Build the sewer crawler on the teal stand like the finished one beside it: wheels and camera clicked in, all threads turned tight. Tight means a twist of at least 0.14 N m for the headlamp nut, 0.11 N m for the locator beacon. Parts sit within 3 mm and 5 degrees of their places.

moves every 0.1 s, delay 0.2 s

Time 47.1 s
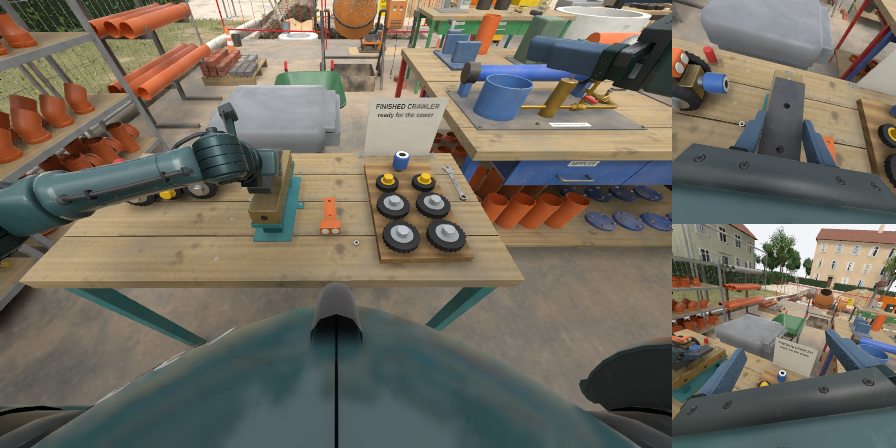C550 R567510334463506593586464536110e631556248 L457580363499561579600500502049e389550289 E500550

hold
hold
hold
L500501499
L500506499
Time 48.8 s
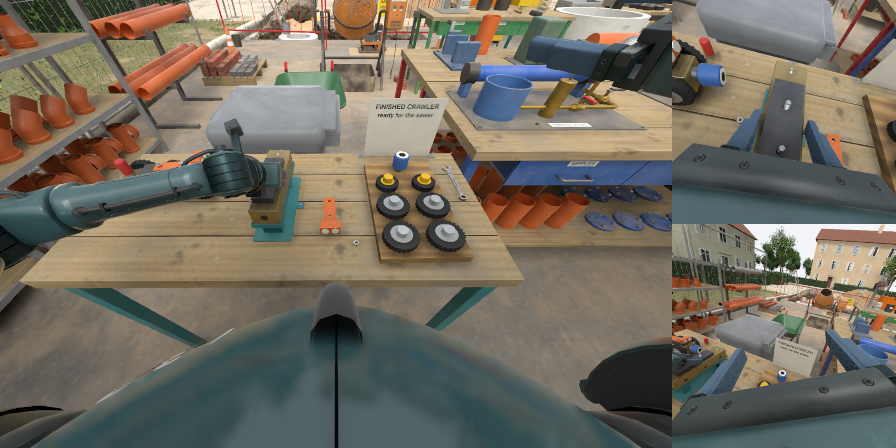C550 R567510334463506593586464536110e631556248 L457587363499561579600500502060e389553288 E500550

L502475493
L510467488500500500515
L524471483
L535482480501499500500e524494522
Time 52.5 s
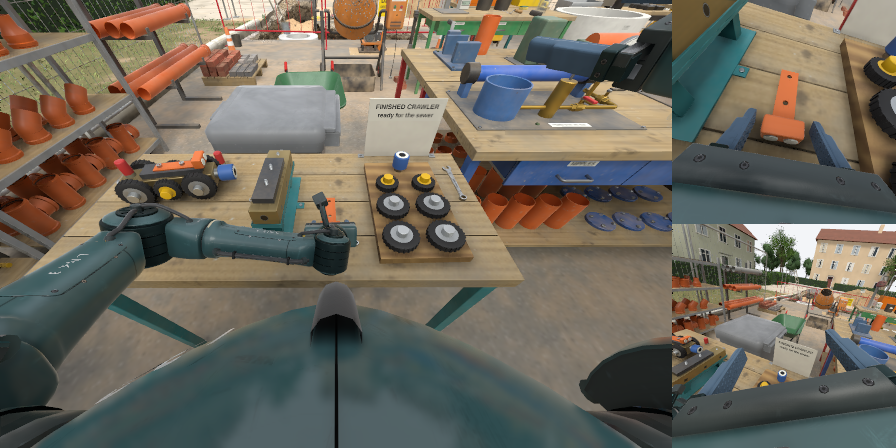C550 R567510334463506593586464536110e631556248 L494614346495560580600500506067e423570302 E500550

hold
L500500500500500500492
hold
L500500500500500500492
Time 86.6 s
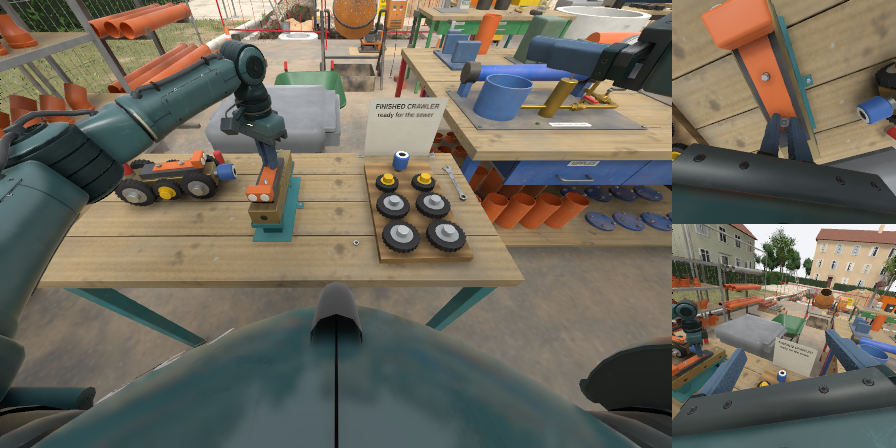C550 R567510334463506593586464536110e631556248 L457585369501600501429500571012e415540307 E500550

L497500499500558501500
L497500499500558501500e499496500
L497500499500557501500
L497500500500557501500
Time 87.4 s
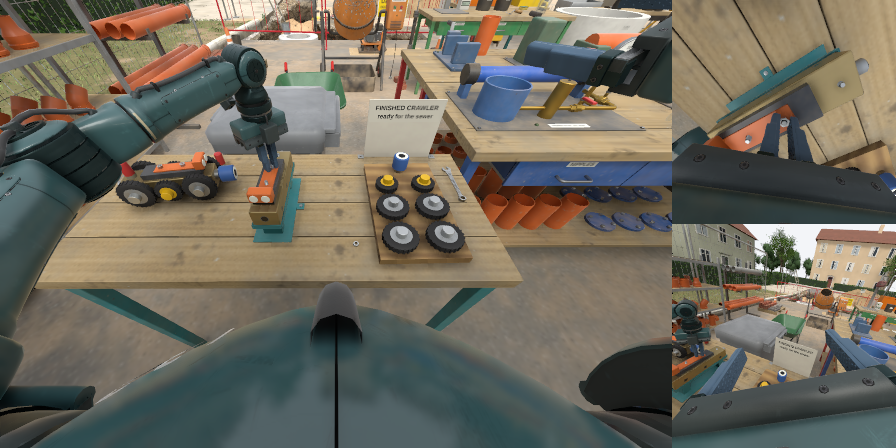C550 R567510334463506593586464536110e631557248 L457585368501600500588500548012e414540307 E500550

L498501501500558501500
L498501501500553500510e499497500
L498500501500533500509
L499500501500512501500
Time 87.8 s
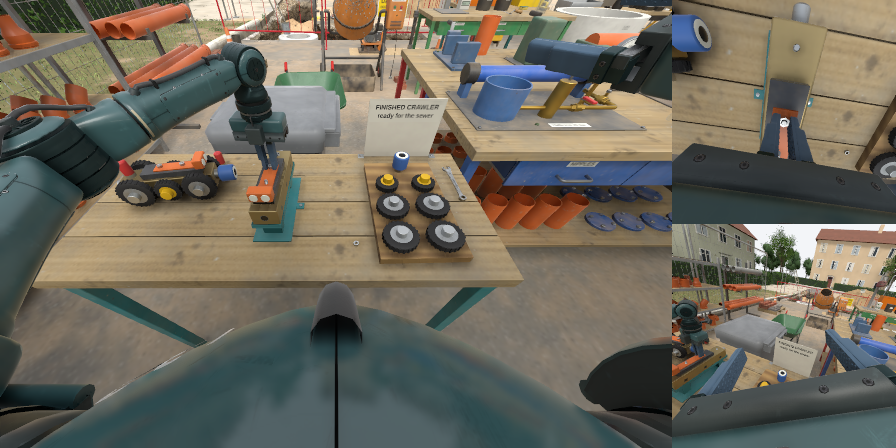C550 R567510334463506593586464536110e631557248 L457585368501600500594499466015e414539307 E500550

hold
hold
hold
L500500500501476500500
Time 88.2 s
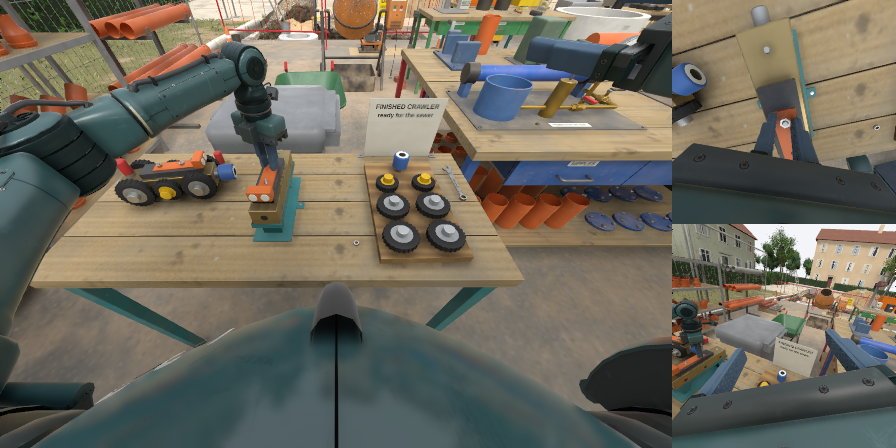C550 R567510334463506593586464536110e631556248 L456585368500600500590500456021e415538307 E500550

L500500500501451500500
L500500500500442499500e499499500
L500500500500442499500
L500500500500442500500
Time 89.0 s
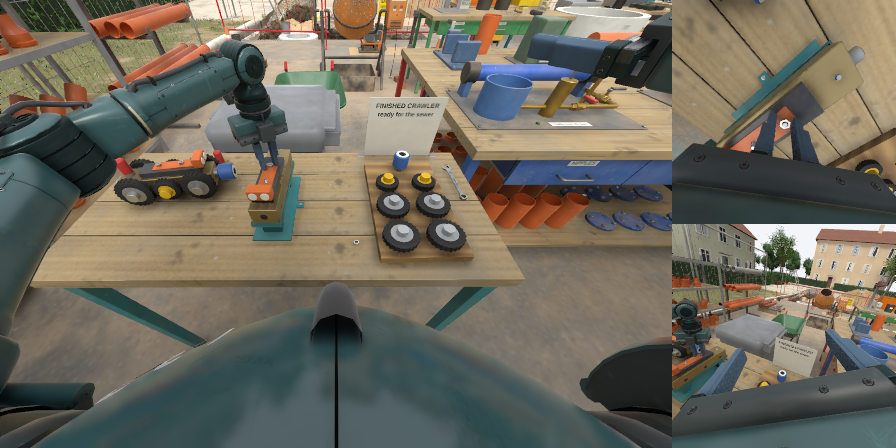C550 R567509334463506593586464536110e631556248 L457584368501600500564500577021e414539307 E500550

L500500500500442500500
L500500500501442500500
L500501499500442500500
L500500500500442500500
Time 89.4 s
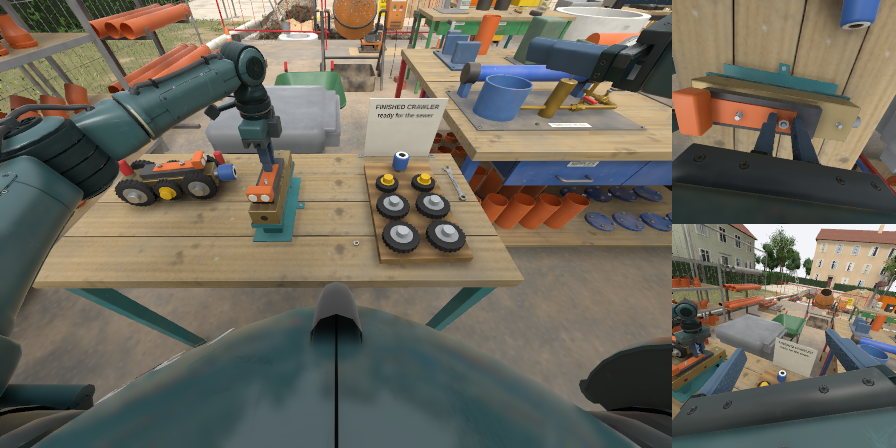C550 R567510334463506593586464536110e631557248 L456585368500600500482500598021e415540307 E500550

L500500500500442500500e500502499
L500500500501442500500
L500500500501442500500
L500500500500442500500e500502499
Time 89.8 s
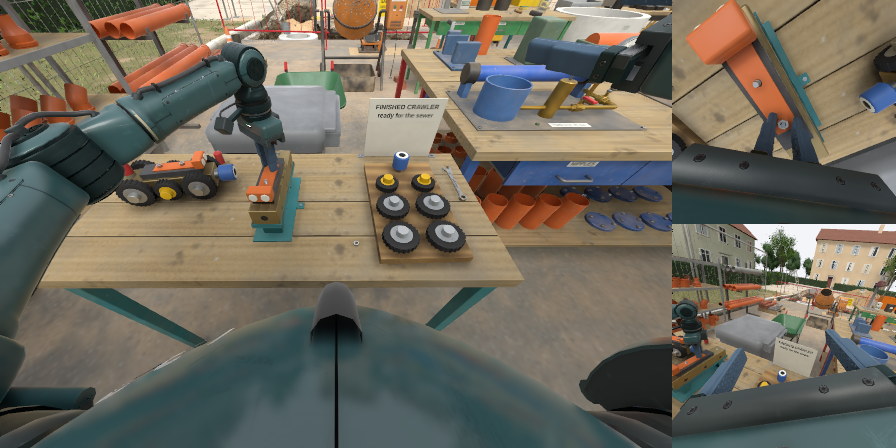C550 R567510334463506593586464536110e631557248 L456585368500600500408500540021e415542307 E500550

L501500500500442500500
L500500500501442500500
L500500500501442500500e500502500
L500500500500442499500
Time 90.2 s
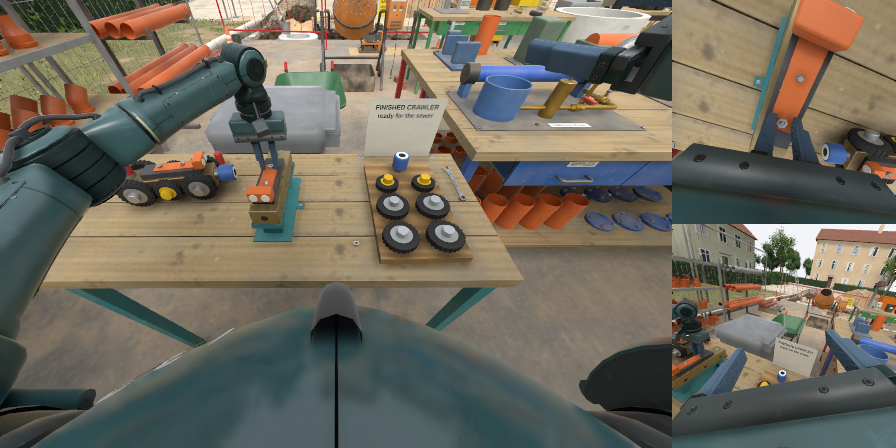C550 R567510334463506593586464536110e631557248 L457585368500600500406500465021e415543307 E500550

L500500500500442499500
L500500500500442500500e500500500
L500500500501446500479
L500500500501466500500
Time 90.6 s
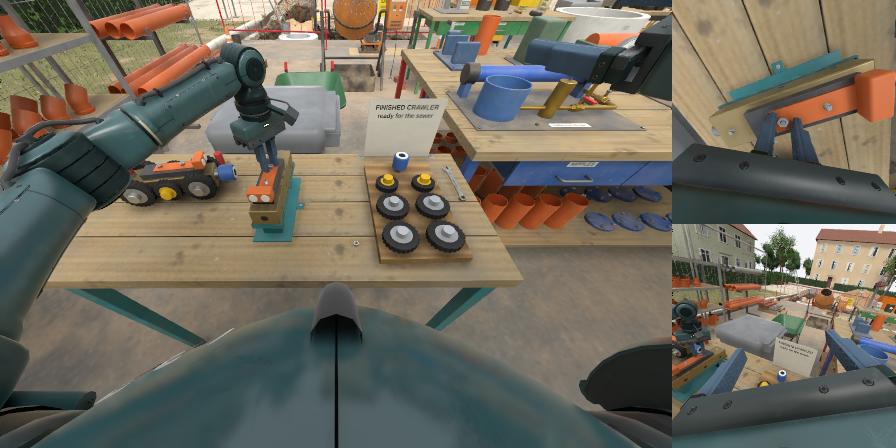C550 R567510334463506593586464536110e631557248 L457585368500600500476500403021e415544307 E500550

L500500500500488500500
hold
L500500500500504500500
L500500500500525500500
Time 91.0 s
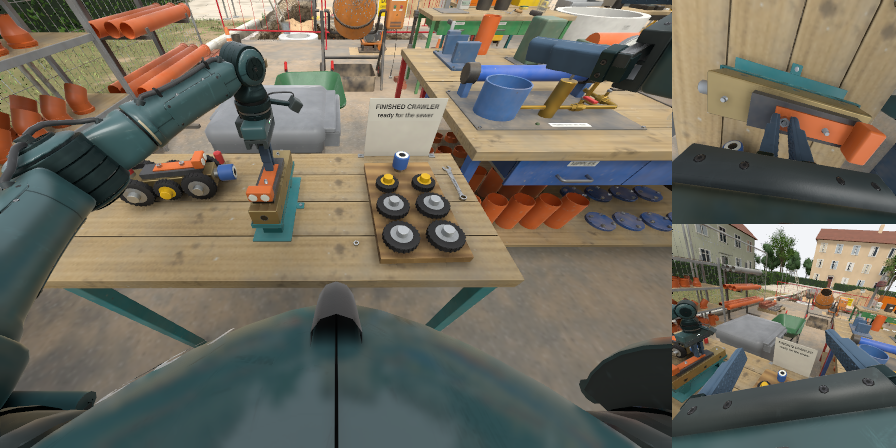C550 R567510334463506593586464536110e631557248 L456585368500600500507500400012e415544307 E500550

L500500500499547500500
L500500499499557501500
L500500499500558501500
L500500499499558500500e499495500
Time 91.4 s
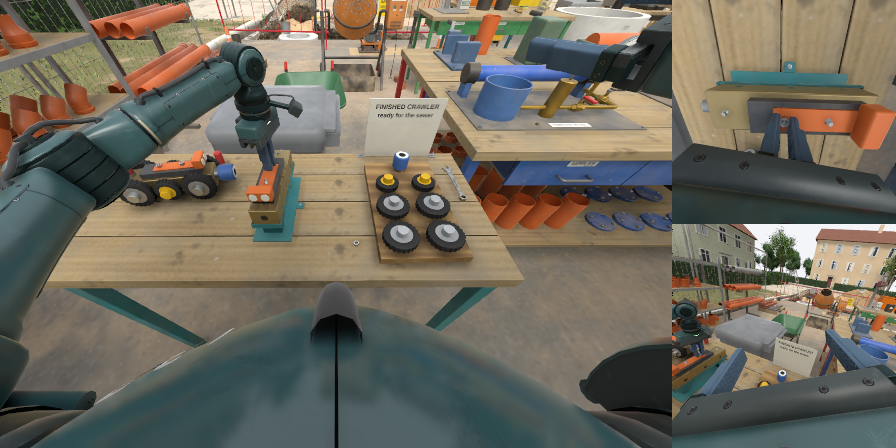C550 R567510334463506593586464536110e631557248 L456585369500600500451500413012e415543307 E500550

L500500498499558500500
L499500498499559501500
L499500498499559501500
L499500498499558501500e499494500
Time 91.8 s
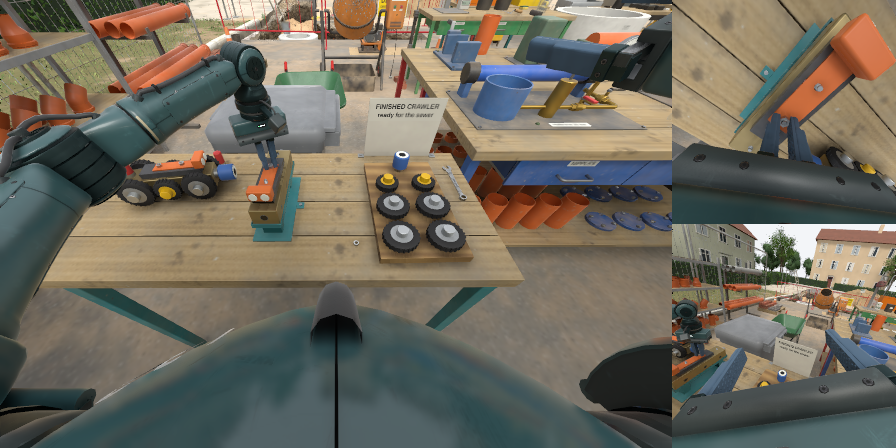C550 R567510334463506593586464536110e631556248 L457585369501600501402501482012e415542307 E500550

L498500498499558501500
L498500498499558501500
L498500498499559501500
L497500498499559501500
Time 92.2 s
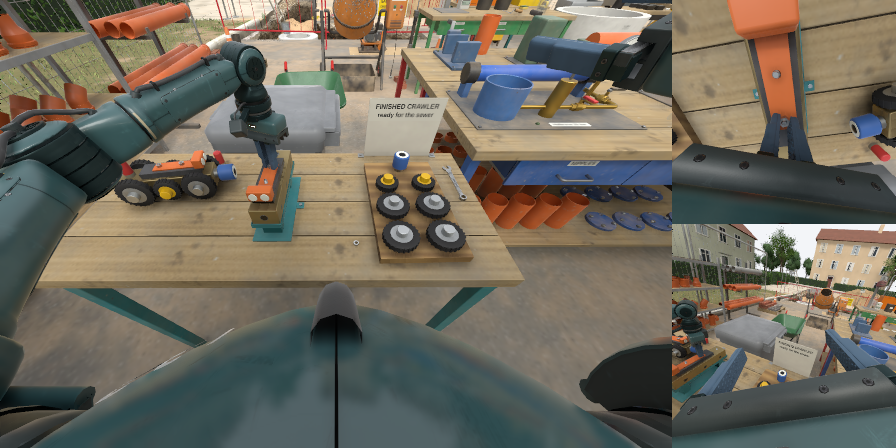C550 R567510334463506593586464536110e631556248 L457585369501600501417500555012e415541307 E500550

L497500498499558502500
L497500499500558502500e499495500
L497500499500558501500
L497500499500558501500
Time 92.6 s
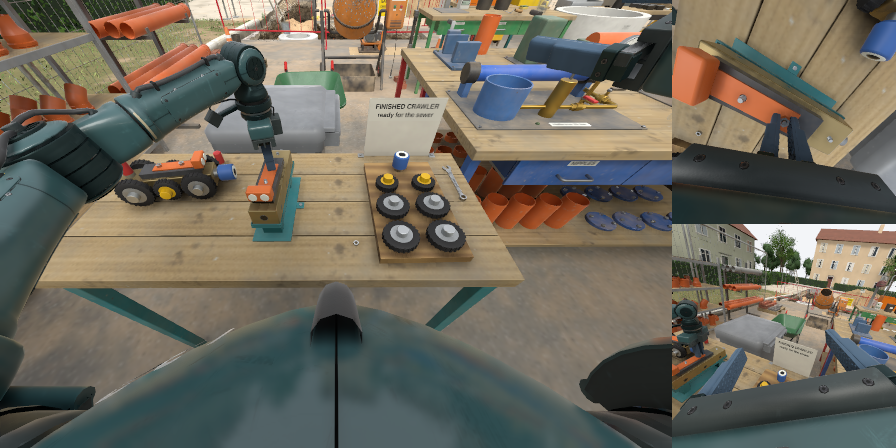C550 R567510334463506593586464536110e631556248 L457585368501600500490500599012e415540307 E500550

L497500500500559501500
L497500500500559501500e499496500
L497500500500555501500
L498500500500536500500
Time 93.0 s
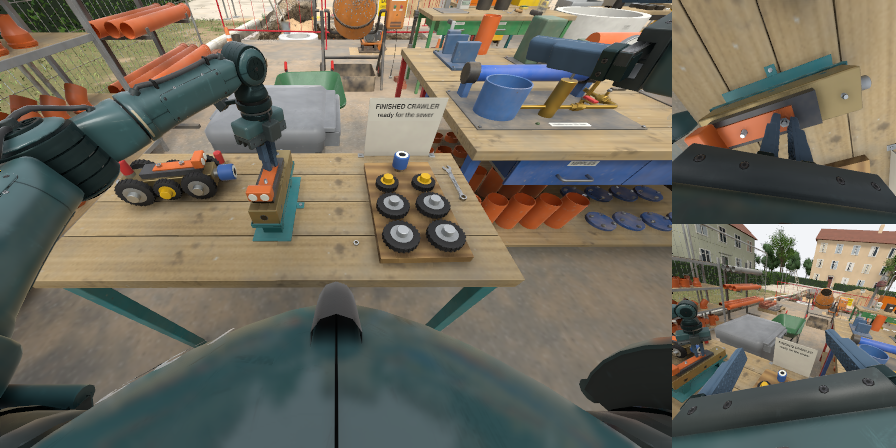C550 R567510334463506593586464536110e631556248 L457585368500600500569500572012e414539307 E500550

hold
hold
hold
L498500499499501501511
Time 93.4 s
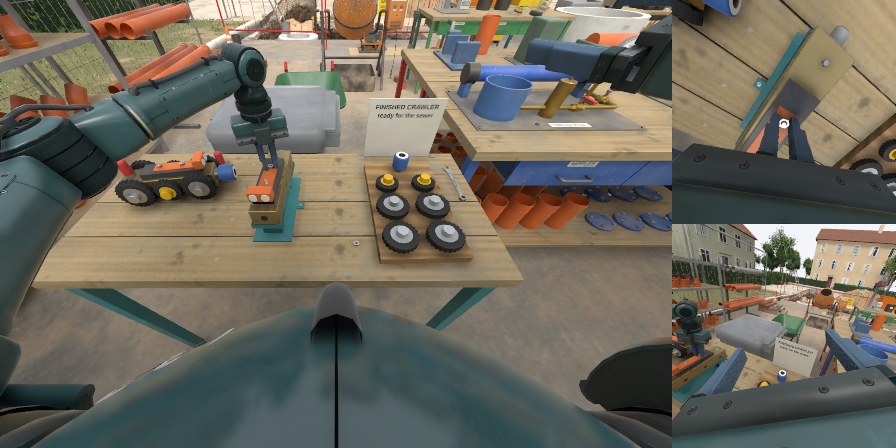C550 R567510334463506593586464536110e631557248 L457585368501600500593499538013e414539307 E500550

hold
L499501500500500500500
hold
L503492500501501500524
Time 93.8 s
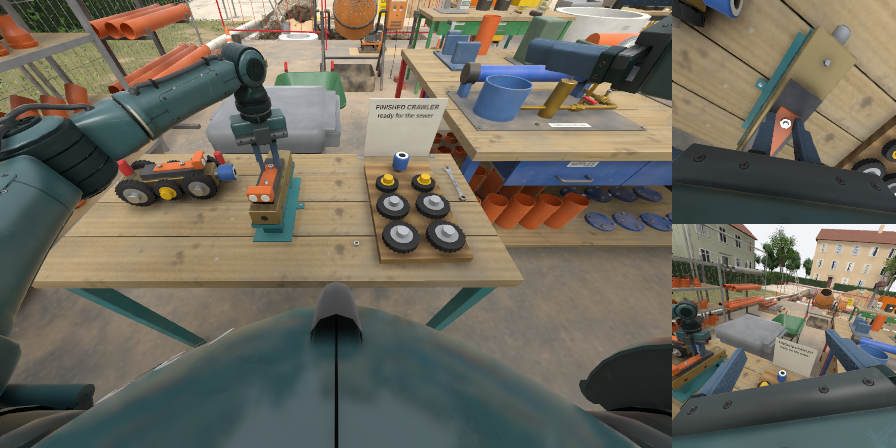C550 R567510334463506593586464536110e631557248 L457585368500600500593500537024e414539307 E500550

L508477499503503500500
L518473498508506499500
L530484495514511498500
L538496494517514497500e493501498
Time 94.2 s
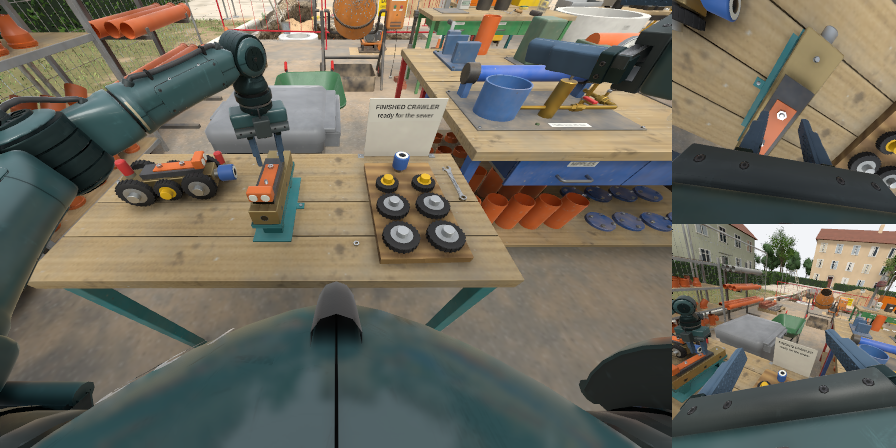C550 R567510334463506593586464536110e631557248 L460578368501600506595497533048e414536307 E500550

L541499494518514497500e496501499
L542499493518514497500
L542501493518515497500
L542503493518515497500
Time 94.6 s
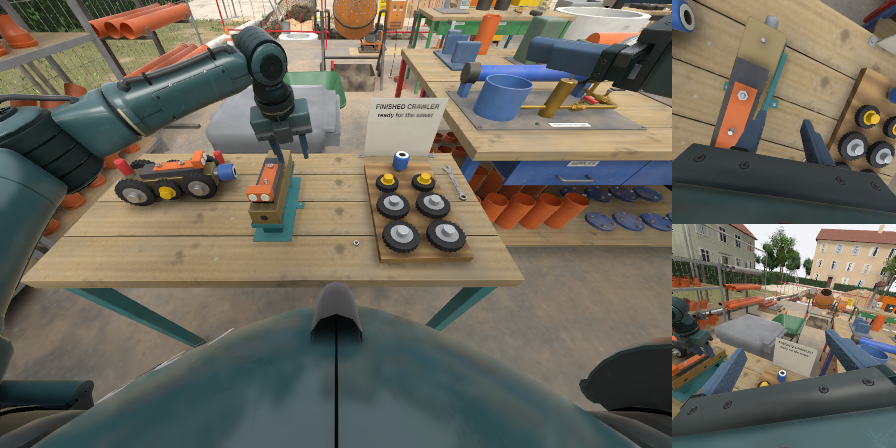C550 R567510334463506593586464536110e631556248 L478576365508595531599488510048e412537306 E500550

L542505492518514497500
L542506491518515497500
L542508491517515497500
L542511492517515497500
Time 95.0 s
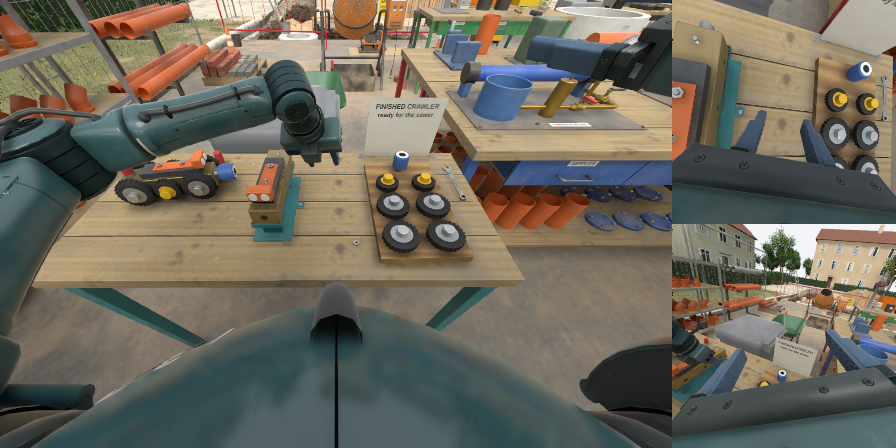C550 R567510334463506593586464536110e631556248 L496578362521582553598485484048e415541307 E500550

L543513491518514497500
L542514490518514497500
L542515490518515497500
L540515491518514497500
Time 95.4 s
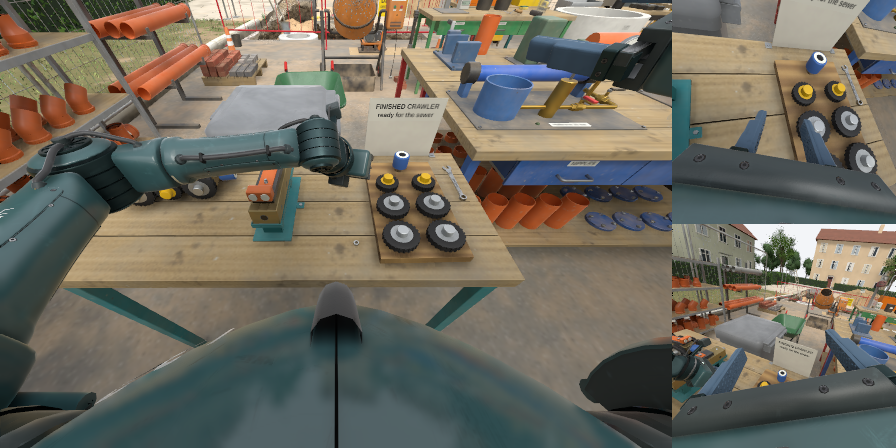C550 R567510334463506593586464536110e631556248 L515583359537565567591489460048e421548308 E500550

L537514491516513497500
L529510493513510498500
L519507495508507499500
L510503497504504499500
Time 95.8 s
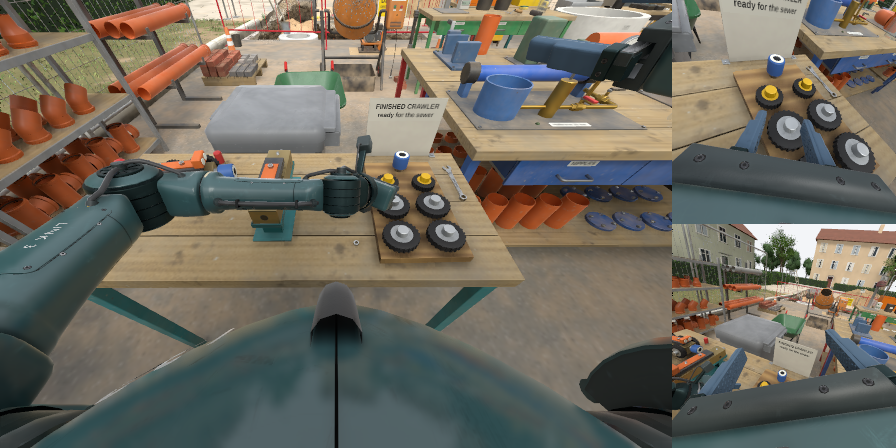C550 R567510334463506593586464536110e631556248 L532589355553546572581499441048e428557308 E500550

L503501499
hold
hold
hold
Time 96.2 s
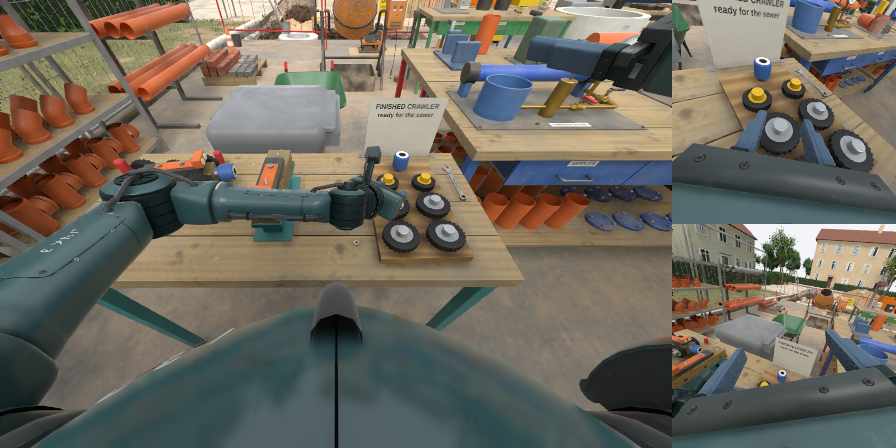C550 R567510334463506593586464536110e631556248 L533590354555544571579500439048e429559308 E500550

L508517510
L515533517
L514533514
L507522507
L502511503501500500500
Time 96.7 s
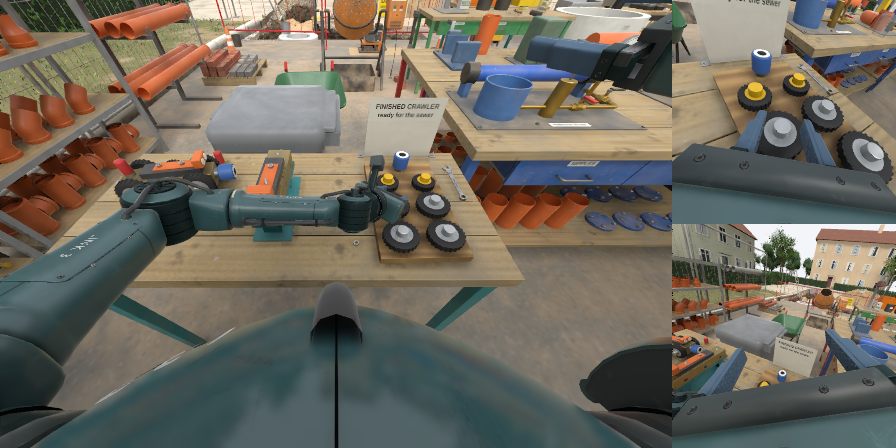C550 R567510334463506593586464536110e631556248 L538600359554544571580500439048e435564307 E500550

hold
L500500500
L500500500500500500460
L500500500500500500460
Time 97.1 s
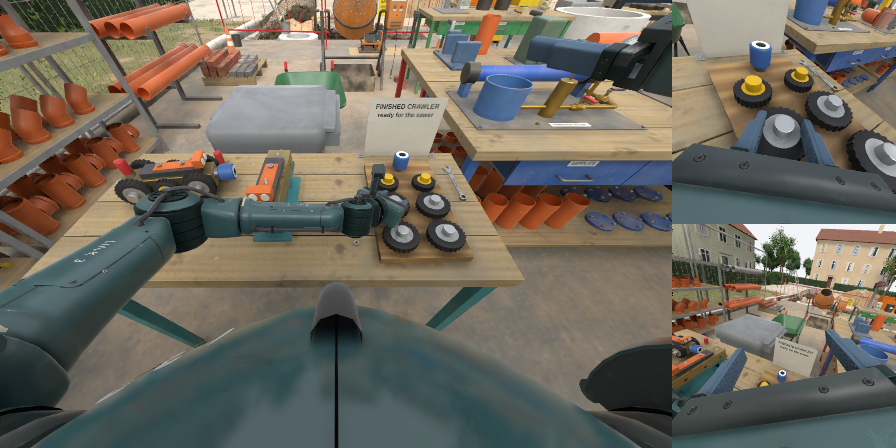C550 R567510334463506593586464536110e631556248 L538603360554544572580500439048e436566306 E500550

L500500500500500500460
L500500500500500500462
hold
hold
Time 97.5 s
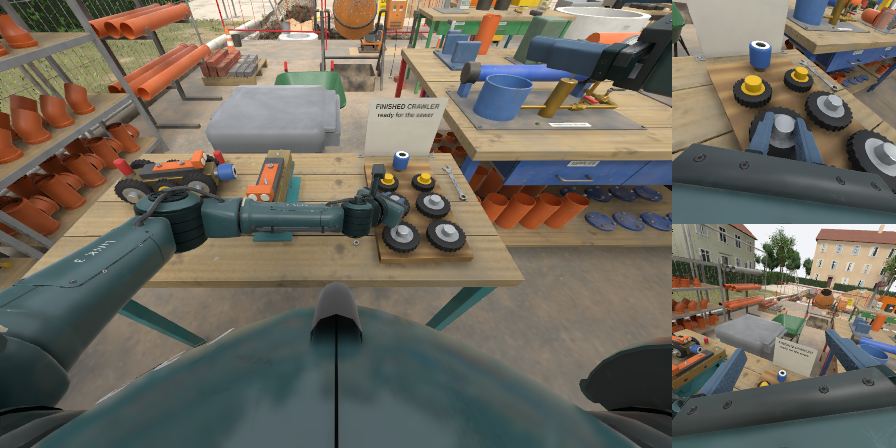C550 R567510334463506593586464536110e631556248 L538603360554544572580500439027e436566306 E500550

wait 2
L500486500
L498470501499499500500
L493456503498498497500
L484452505496496494500
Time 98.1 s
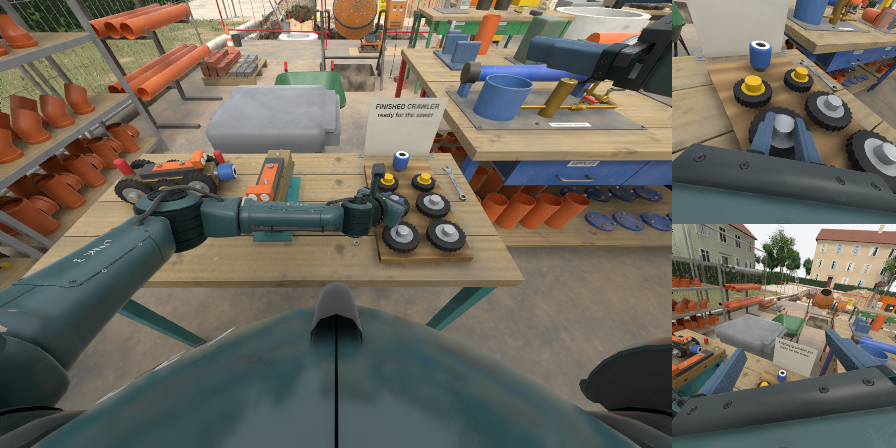C550 R567510334463506593586464536110e631556248 L538597360554544572580500440026e435562307 E500550

L473455509492493491500
L464462513490491488500
L459466515489490486500
L456468516488489485500
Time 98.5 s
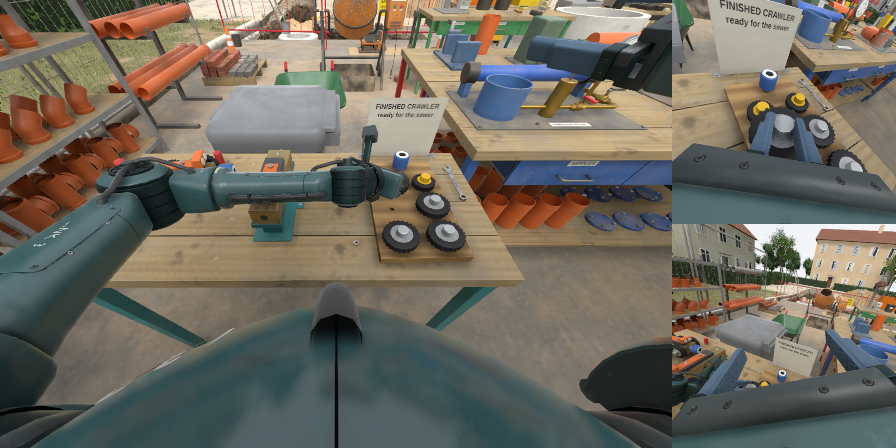C550 R567510334463506593586464536110e631556248 L527578364553545572584483449026e424553308 E500550

L454473516487488484500
L453478516487487484500
L451482517487487483500
L449486518487487483500
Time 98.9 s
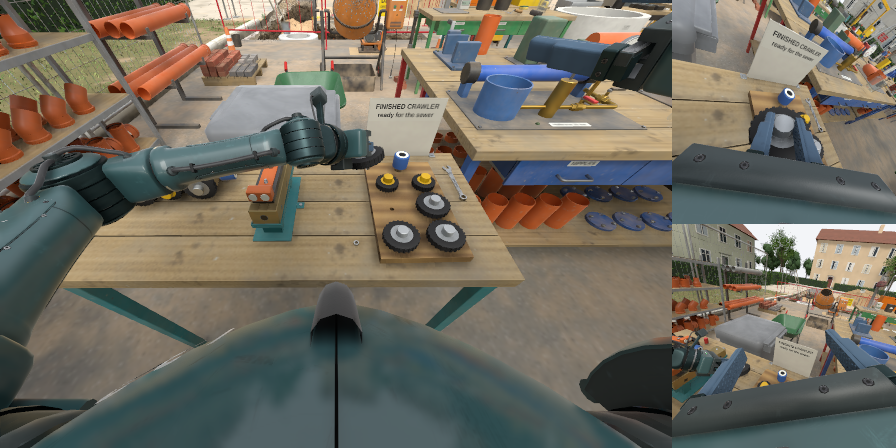C550 R567510334463506593586464536110e631556248 L509568369551546572585458467026e409549303 E500550

L448490518487486483500
L448493518487486482500
L448495518486486482500
L447497518486485482500
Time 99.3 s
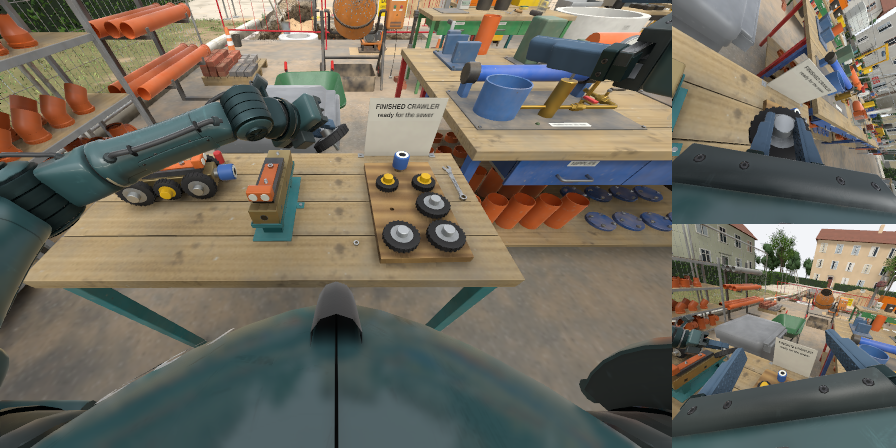C550 R567510334463506593586464536110e631556248 L487562377549548573574433494026e396549296 E500550

L447498518487485482500
L447500518488485482500
L447500518488485482500
L447501518487485482500
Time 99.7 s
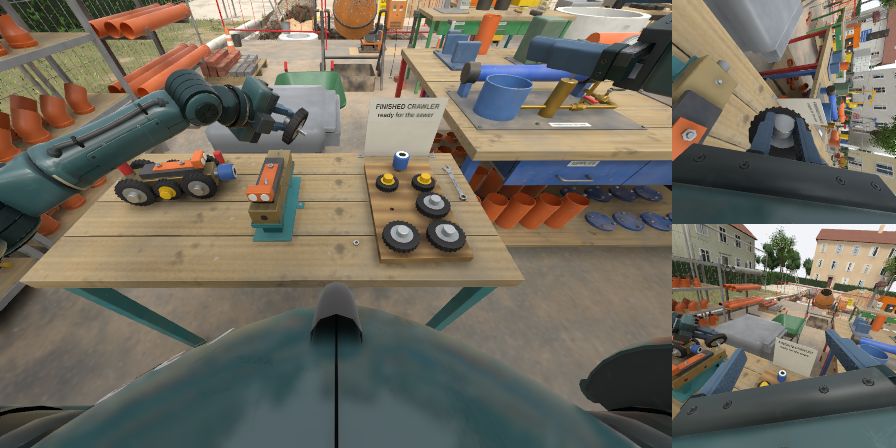C550 R567510334463506593586464536110e631556248 L464561384547549574551417523026e388550288 E500550

L448502518487486482500
L450508517488486483500
L457523514491488486500
L468536511493490489500e499511495
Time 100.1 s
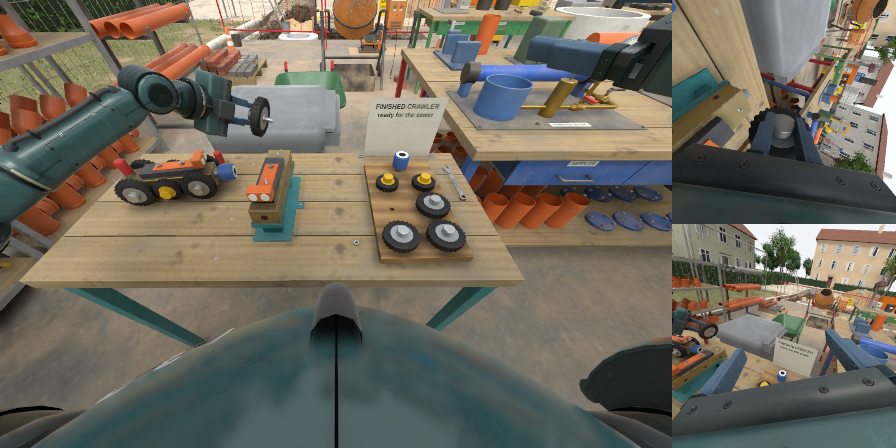C550 R567510334463506593586464536110e631556248 L441562392544551574519414547026e385551285 E500550

L480543507496494493500e501513497
L490541503498497496500
L496531500
L498517500
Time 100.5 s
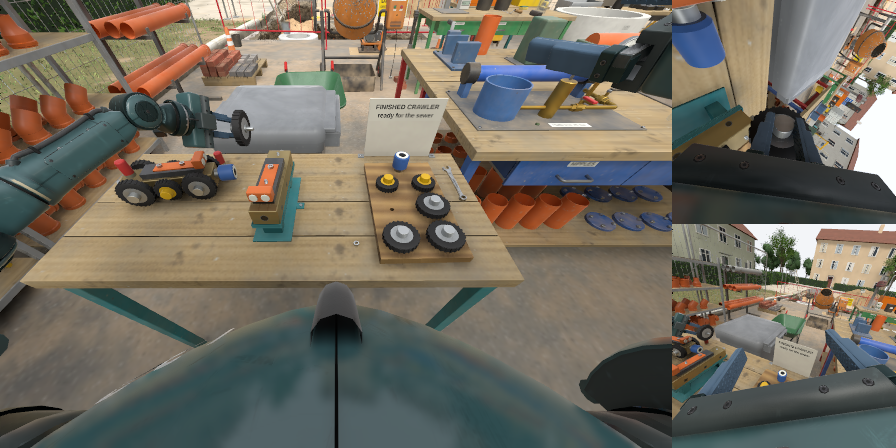C550 R567510334463506593586464536110e631557248 L428581396543551575500418557026e385557283 E500550

L500507500500500500500
hold
hold
hold
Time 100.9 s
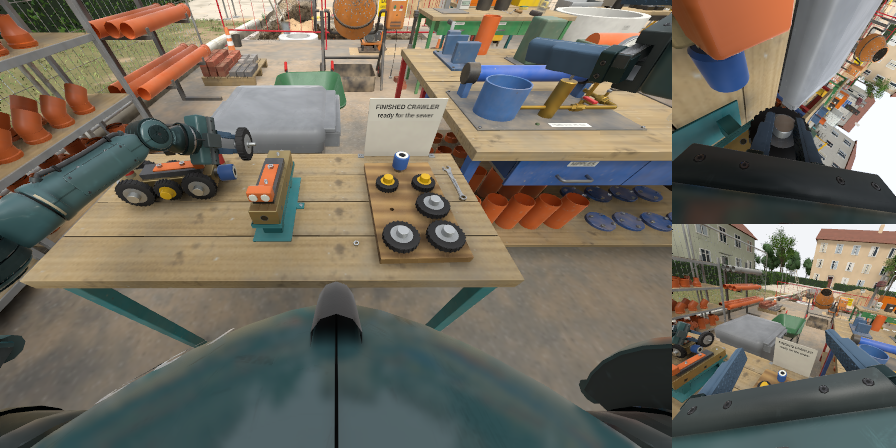C550 R567510334463506593586464536110e631557248 L427585396542551575499418557026e386559282 E500550

hold
hold
hold
L500498500
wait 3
L502511492500500499500
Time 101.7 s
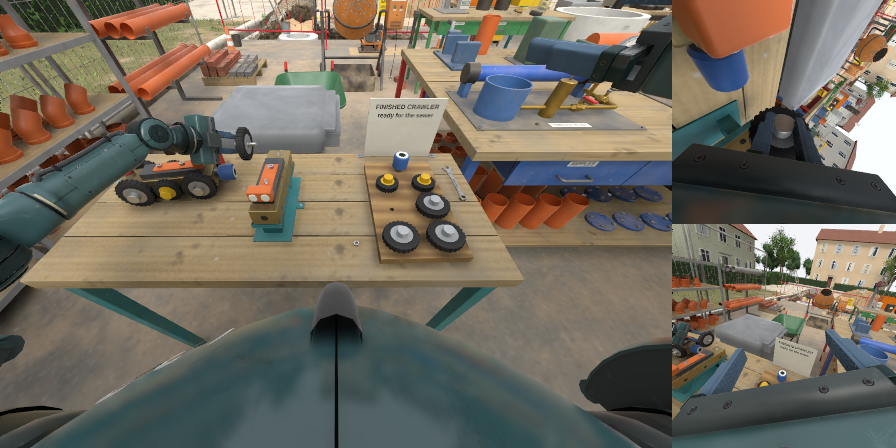C550 R567510334463506593586464536110e631557248 L427585396542551575499418557026e386559282 E500550

L505523484
L505526482
L505522485
L504516490
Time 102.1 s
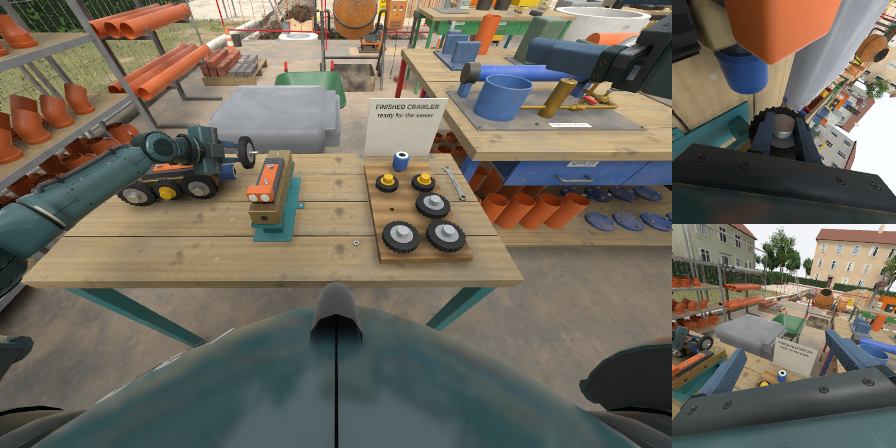C550 R567510334463506593586464536110e631557248 L429593391543551575499418557026e384561278 E500550

L503509494
L505503497
L508501499
L509499500
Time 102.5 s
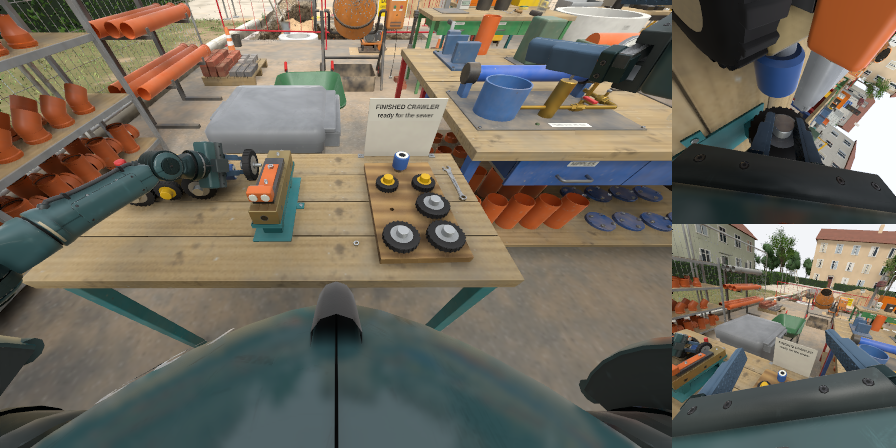C550 R567510334463506593586464536110e631557248 L431598388543551575499418557026e383563276 E500550

L507498500
L504499500
hold
hold
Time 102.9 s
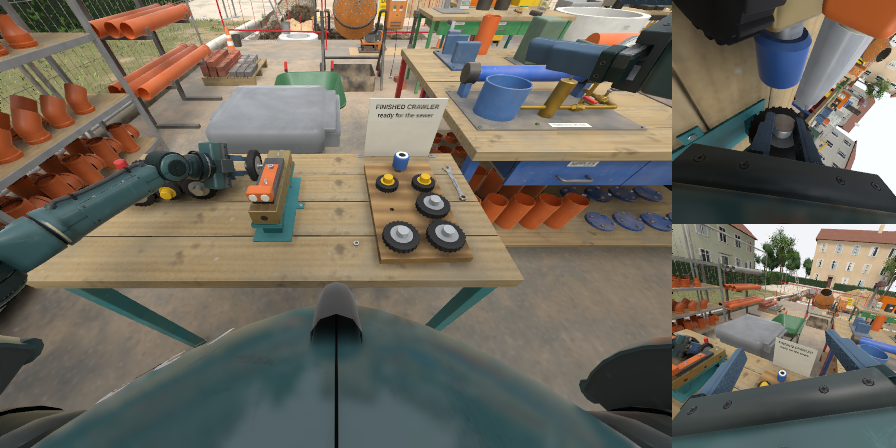C550 R567510334463506593586464536110e631557248 L434598388543551575499418557026e384563277 E500550

hold
L502499500
L503499500500499500500
L505499500
L506499500
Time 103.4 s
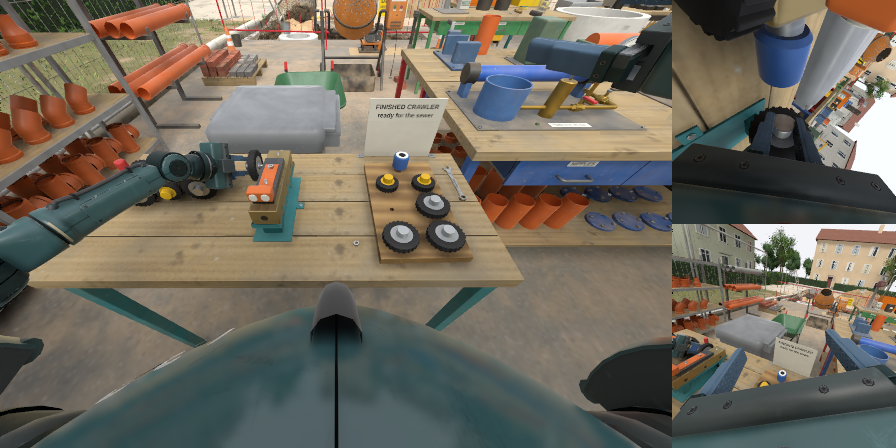C550 R567510334463506593586464536110e631557248 L434598388542551575498418557026e384563278 E500550

L507499500e501497503
L510499500
L514498500
L517498501
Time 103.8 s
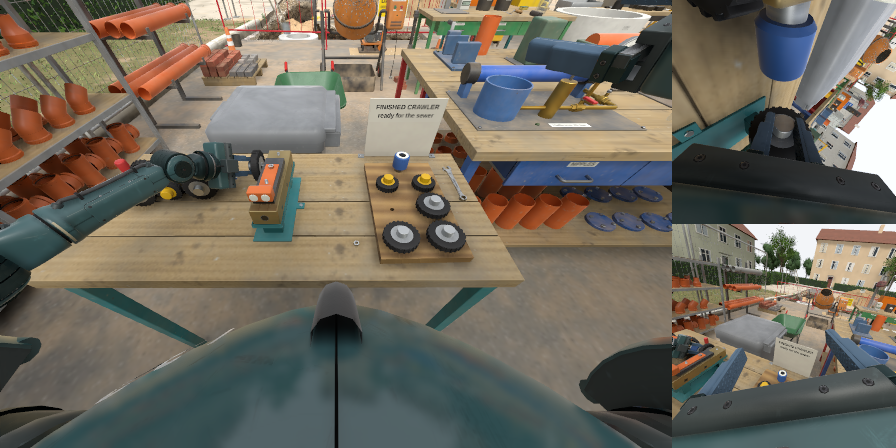C550 R567510334463506593586464536110e631557249 L437598388542552575499418557026e384563278 E500550

L508498501
hold
hold
hold
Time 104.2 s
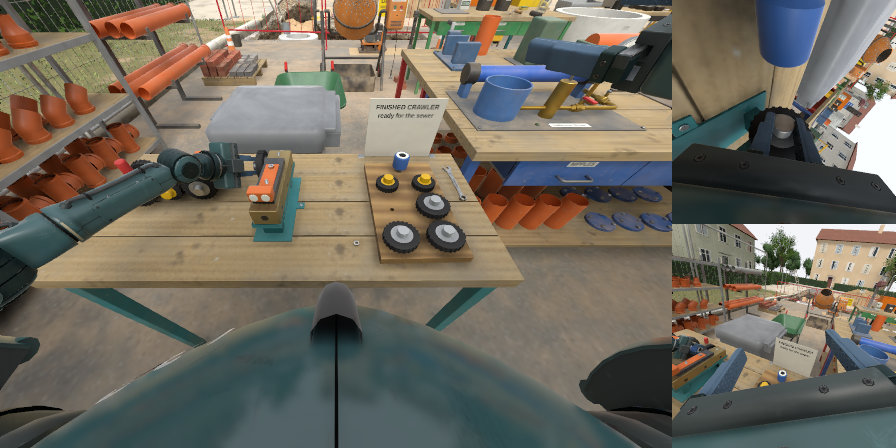C550 R567510334463506593586464536110e631557248 L439598388541552575499418558026e385563279 E500550

L513499500501502497500
L522498499501504496500
L530498499500505496500
L537497499500506496500
L538497498
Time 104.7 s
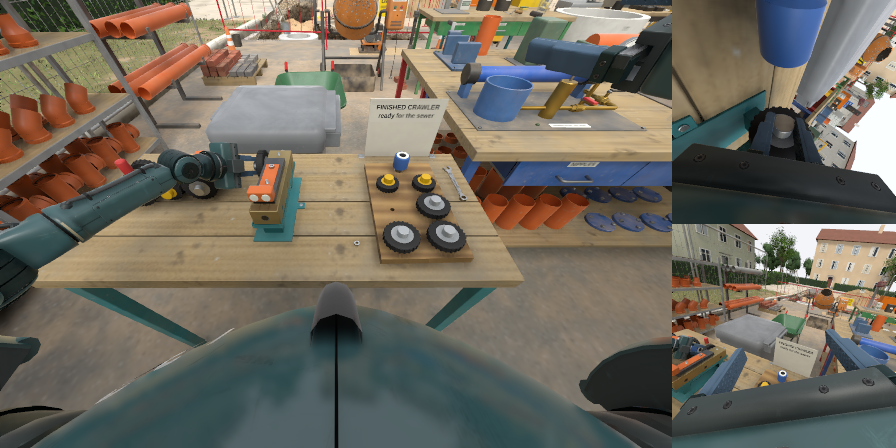C550 R567510334463506593586463536110e632557248 L441598389542551575499418557026e387564280 E500550

L535498498
L525498498500504496500
L514498498500503497500
L506498499500501498500
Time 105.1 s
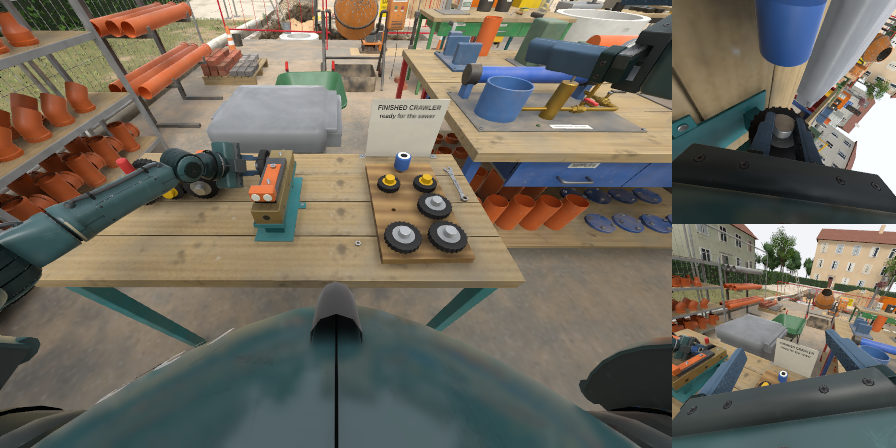C550 R567510334463506593586463536110e632557248 L441598389542552575499418557026e387564280 E500550

L500498499500500499500
L499498500
L499498500
hold
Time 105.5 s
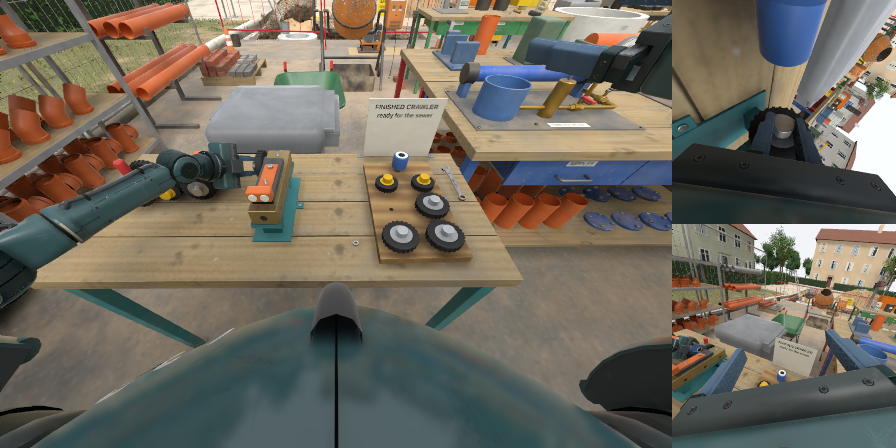C550 R567510334463506593586464536110e631557248 L439598388542552575499418557026e385564279 E500550

hold
L498499500500500500517
hold
hold
